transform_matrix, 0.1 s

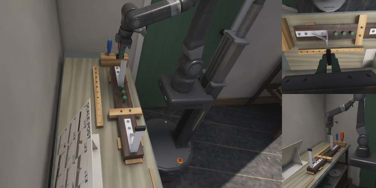R 471 -29 291, 11 1 -99, -5 100 1, 11. Base. Camera 645 829 871, -27 -67 -69, -96 21 17
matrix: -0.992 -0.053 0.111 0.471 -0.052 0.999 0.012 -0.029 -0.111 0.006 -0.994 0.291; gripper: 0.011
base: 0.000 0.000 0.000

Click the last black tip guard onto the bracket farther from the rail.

matrix: -0.995 -0.001 0.104 0.459 -0.001 1.000 0.002 -0.036 -0.104 0.002 -0.995 0.293; gripper: 0.000
